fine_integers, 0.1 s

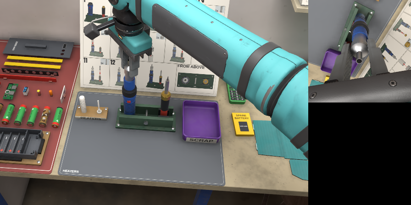R 793 29 211, 0 1 -100, 100 -4 0, 25. Camera 291 373 814, 49 -42 -77, -60 -80 5
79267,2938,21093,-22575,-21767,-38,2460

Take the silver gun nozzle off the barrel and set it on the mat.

79292,2983,21549,-22584,-21775,-37,1555
